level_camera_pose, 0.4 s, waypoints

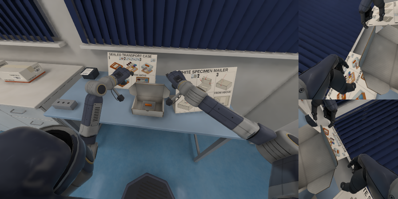R 133 370 500, 8 71 70, -50 -58 64, 34, tips 15 13 125, 15 80 125, 6 43 75, -10 40 66, -21 39 59. L -130 368 530, 8 70 71, -64 58 -50, 34, tips 15 -13 124, 15 -80 126, 6 -43 74, -10 -41 66, -21 -39 60. Base. Head 19 46. Camera 599, 0 73 69, 100 0 0
R533592375508571570450442564034t500500500i500500500m500500500r500500500l500500500 L468592382508570571436558450034t500500500i500500500m500500500r500500500l500500500 B500500500 E500500

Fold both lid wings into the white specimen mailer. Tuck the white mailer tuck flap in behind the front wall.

R530599376508571570450442564034m500500501l500500499 L470599383509570571436558450034m500499500l501500499
